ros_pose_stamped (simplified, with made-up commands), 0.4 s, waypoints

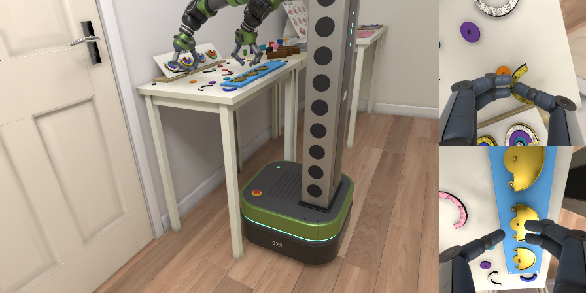R 216 54 845, -1 1 -100, -100 -1 1, 28, tips 0 -20 129, 12 25 130, -12 25 131. L 409 219 851, 2 1 -100, 58 82 2, 1, tips 0 9 129, 12 -9 131, -12 -9 131. Base. Camera -400 1168 1087, 53 -73 -44, -83 -55 -9
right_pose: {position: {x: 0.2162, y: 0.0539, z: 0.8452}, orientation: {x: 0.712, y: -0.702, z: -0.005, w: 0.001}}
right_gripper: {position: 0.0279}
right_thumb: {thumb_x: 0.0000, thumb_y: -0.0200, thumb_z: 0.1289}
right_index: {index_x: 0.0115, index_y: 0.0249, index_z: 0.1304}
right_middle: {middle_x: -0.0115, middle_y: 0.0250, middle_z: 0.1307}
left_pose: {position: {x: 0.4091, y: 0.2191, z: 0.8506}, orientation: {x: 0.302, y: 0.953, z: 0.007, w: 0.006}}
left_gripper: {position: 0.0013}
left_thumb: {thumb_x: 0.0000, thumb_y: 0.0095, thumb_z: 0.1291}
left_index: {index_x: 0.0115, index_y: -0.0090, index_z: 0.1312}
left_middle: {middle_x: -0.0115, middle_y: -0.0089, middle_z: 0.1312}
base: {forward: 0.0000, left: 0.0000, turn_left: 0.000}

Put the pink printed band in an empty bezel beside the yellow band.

right_pose: {position: {x: 0.2957, y: 0.0279, z: 0.8327}, orientation: {x: 0.740, y: -0.672, z: 0.001, w: 0.001}}
right_gripper: {position: 0.0083}
right_thumb: {thumb_x: 0.0000, thumb_y: -0.0081, thumb_z: 0.1257}
right_index: {index_x: 0.0115, index_y: 0.0143, index_z: 0.1289}
right_middle: {middle_x: -0.0115, middle_y: 0.0134, middle_z: 0.1288}
left_pose: {position: {x: 0.2785, y: 0.1505, z: 0.8514}, orientation: {x: 0.650, y: 0.760, z: 0.021, w: 0.022}}
left_gripper: {position: 0.0000}
left_thumb: {thumb_x: 0.0000, thumb_y: 0.0003, thumb_z: 0.1231}
left_index: {index_x: 0.0115, index_y: -0.0002, index_z: 0.1262}
left_middle: {middle_x: -0.0115, middle_y: -0.0002, middle_z: 0.1262}
base: {forward: -0.0001, left: -0.0001, turn_left: 0.000}
